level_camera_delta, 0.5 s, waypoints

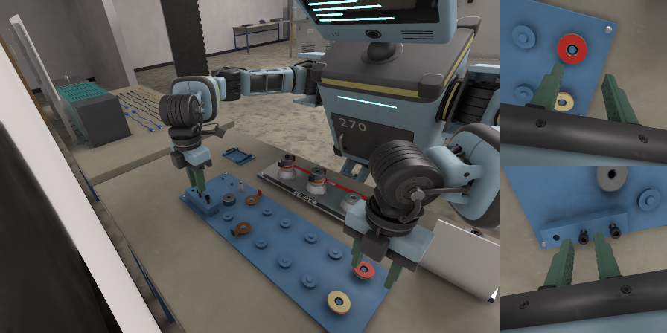R -170 390 532, 0 100 1, 68 1 -73, 26. L 189 408 270, 1 100 0, 68 0 -74, 48. Base. Camera 1347, -4 54 84, 100 7 0

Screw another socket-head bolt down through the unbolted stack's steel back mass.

R500511500500500500500 L500500500500500500500 B500500500
